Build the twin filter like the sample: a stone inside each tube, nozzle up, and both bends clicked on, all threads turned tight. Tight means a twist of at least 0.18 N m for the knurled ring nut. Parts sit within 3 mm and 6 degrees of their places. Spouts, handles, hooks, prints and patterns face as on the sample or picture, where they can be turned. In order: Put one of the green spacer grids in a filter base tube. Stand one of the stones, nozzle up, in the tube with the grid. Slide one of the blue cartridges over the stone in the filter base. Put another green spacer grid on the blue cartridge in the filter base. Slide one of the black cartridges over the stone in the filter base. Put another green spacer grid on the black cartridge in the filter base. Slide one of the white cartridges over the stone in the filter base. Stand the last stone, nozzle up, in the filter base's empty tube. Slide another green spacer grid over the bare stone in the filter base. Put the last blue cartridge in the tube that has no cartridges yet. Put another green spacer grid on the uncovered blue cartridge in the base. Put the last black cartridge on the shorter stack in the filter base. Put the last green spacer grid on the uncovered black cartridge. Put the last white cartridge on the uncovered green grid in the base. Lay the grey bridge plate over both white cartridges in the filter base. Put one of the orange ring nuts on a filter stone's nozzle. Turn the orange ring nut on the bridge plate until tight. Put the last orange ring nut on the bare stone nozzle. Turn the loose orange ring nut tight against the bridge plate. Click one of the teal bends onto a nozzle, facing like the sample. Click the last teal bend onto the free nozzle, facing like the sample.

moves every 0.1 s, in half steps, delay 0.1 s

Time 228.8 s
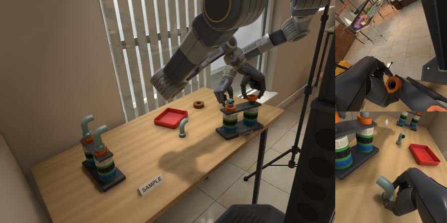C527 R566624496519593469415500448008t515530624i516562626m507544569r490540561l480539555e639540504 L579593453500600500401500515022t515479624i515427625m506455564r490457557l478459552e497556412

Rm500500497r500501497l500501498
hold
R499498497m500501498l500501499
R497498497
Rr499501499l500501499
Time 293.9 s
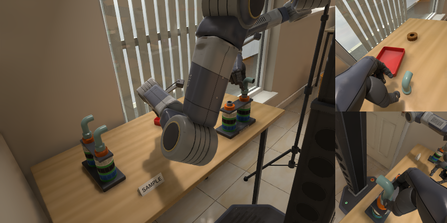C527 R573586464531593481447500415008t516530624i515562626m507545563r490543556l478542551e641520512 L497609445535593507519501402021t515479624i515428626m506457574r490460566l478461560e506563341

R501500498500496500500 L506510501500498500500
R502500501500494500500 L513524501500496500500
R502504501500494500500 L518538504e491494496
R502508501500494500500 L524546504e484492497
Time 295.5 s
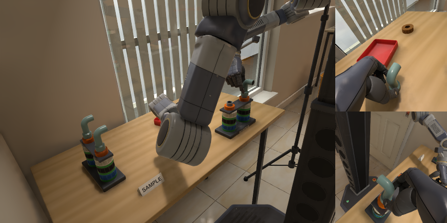C527 R573589464532593482451500413007t516530624i516561625m507545562r490543556l478542551e639522512 L504624446535593508521501402008t515470625i515437626m506457574r490460566l478461560e504561341

Lt501494498i502509497m500500499r500500499l500500499
Lt502488496i503516495m501500497r500500497l501500497
L503500499t502483494i503518494
Lm500500497r500500497
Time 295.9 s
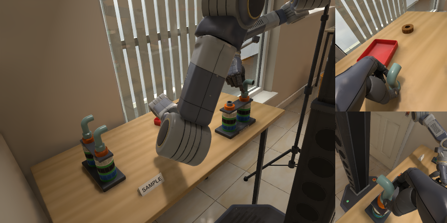C527 R573589464532593482451500413007t517530624i516561625m507545562r490543556l478542551e639522512 L504624446535593508521500402008t515471624i516439625m506457572r490460564l479460558e504561341

Lt501482494m500500497r500500497l501500498
Lm500500497l500500498
Li503517494m500500497r500500497l500500498
Lt502483495m500500497r500500497l500500498
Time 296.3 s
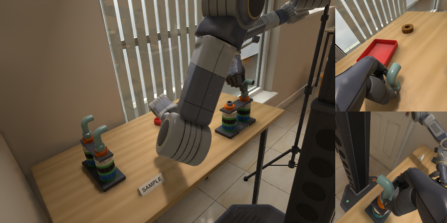C527 R573589464532593482451500413007t517530624i516561625m507545562r490543556l478542551e639522512 L504624446535593508521501402007t515470624i516439625m507456569r490460561l479460555e504561341

hold
Lm500500497r500499498l500499498
R504506502
Lm500500497r500499498l500499498
R504508502
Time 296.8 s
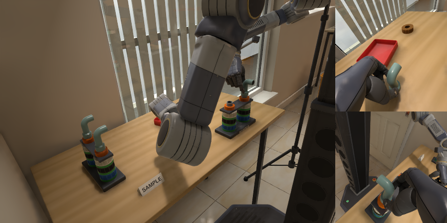C527 R573589464532593482451500413007t517530624i516561625m507545562r490543556l478542551e639522512 L504624446535593508521501402007t515470624i516439626m507456565r490459558l479460553e504561341

R504512502
R504518502 Lm500499499r499498499l500499499
R504520502
R504524502
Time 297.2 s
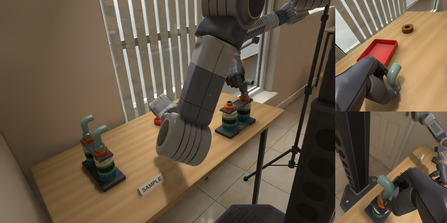C527 R573590464532593482451499413007t517530624i516561625m507545562r490543556l478542551e639523512 L504624446535593508521501402007t515470624i516439626m507456563r490459556l478459551e504561341

R504526502t500515496i502485495
R504526502t499511497i501489497m500500501
Rt498507499i500494499m500500502r500499501l500499501
Rm500499504r500498503l500499502
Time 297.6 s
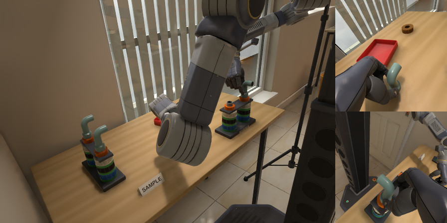C527 R573591464532593482451499413008t518529624i516560625m507545563r490543556l478542551e638524512 L504624446535593508521501402008t515470624i516439626m507455563r490457556l478458551e504561341

Rm500499504r500498503l500498503
Lt504483495
hold
R505516502m500500502r500500502l501500501
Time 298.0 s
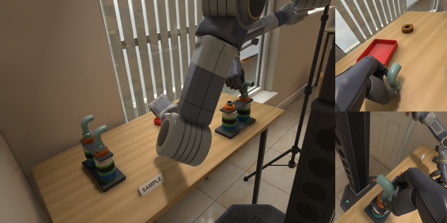C527 R573591464532593482451499413008t518529624i516560625m507543567r490541559l478540554e638524512 L504624446535593508521501402008t516470624i516439626m507455563r490457556l478458551e504561341

R507508503
R508500501
R508494501
Rt499506498i501491497
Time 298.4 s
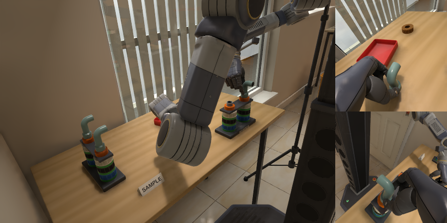C527 R573591464532593482451500413007t516530624i515562626m507543568r490541561l479540555e639523512 L504624446535593508521501402008t517470624i516439626m507455563r490457556l478458551e504562341

R504502500t501506498i502489496 Lt501483495
R503508499t501506498i502487496m499500499r500500499
R503510499t501508498i502487496l500500499e495498502
R502514501t501510497m500501498r500500498
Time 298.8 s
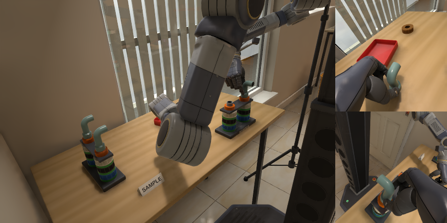C527 R573591464531593482451500413007t516530624i515561625m506544568r490541561l479540555e639524511 L504624446535593508521501402008t517470624i516439626m507455563r490457556l478458551e504561341

R504518502t500506499i501492498
R504520502t499507498i501493498m501500500r500501500
R503524503
hold
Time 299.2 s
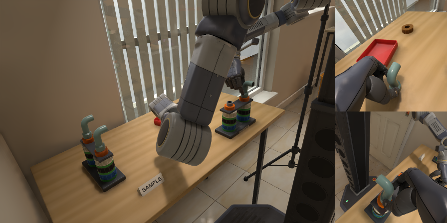C527 R573591464532593482451499413008t517529624i516560625m507544567r490541559l479540554e638523512 L504624446535593508521501402008t517470624i516439626m507455563r490457556l478458551e504561341

Rm499500501r500499501l500500501
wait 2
R507516503
R507508503
R505502502
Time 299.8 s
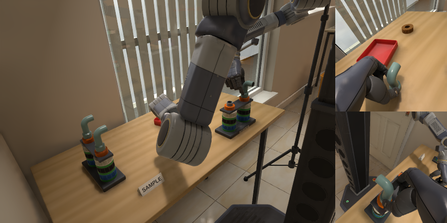C527 R573592464532593482451500413008t518528624i516560625m506544568r490541561l478540555e638524512 L504624446535593508521501402008t517470624i516439626m507455563r490457556l478458551e504561341

R505498502
R506496501 Lt500483495
R504496500t500506499
R503496499t501506499i502490497
